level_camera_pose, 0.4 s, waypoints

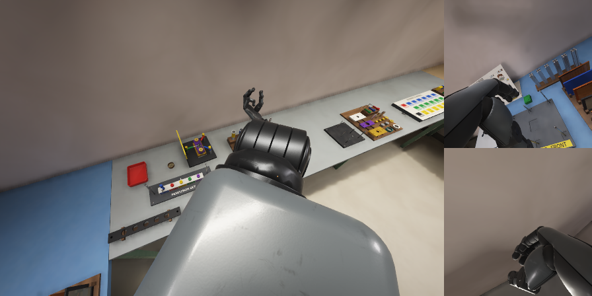R 163 419 633, 19 -94 28, -93 -9 35, 21, tips 17 28 123, 25 66 124, 6 65 124, -13 40 66. L -421 451 -323, -1 100 -1, 82 1 57, 96, tips 17 13 122, 29 -106 123, 6 -107 125, -18 -107 121. Base. Head -65 54. Camera 799, 0 81 59, 100 0 0
R541605408519406528407491535021t500500500i500500500m500500500r500500500 L395613169499600499582501557096t500500500i500500500m500500500r500500500 B500500500 E500500

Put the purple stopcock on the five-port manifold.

R525602403468420551407517468021i500501500
